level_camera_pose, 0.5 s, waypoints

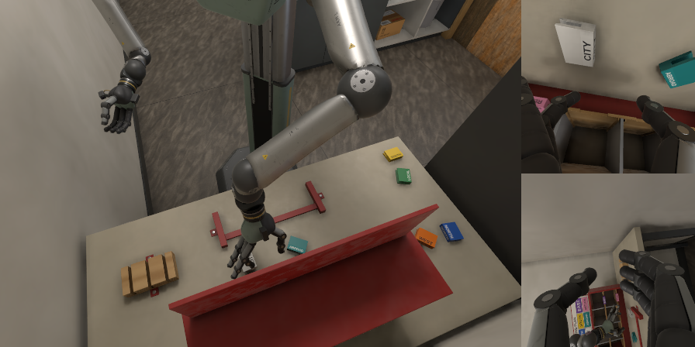R -522 683 630, -20 18 -96, 3 98 17, 30, tips 0 -24 144, 23 23 146, 0 23 147, -23 23 147. L -3 781 216, 18 86 -47, 89 6 45, 74, tips 0 48 145, 23 -99 133, 0 -44 147, -23 -102 129. Base. Camera 858, -2 85 53, 100 2 0
R369671408480518404503598517030t500500500i500500500m500500500r500500500 L499695304518586453589506545074t500500500i500500500m500500500r500500500 B500500500

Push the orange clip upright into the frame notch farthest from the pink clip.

Rm500501500 L543694325517593468577508563074i500497497
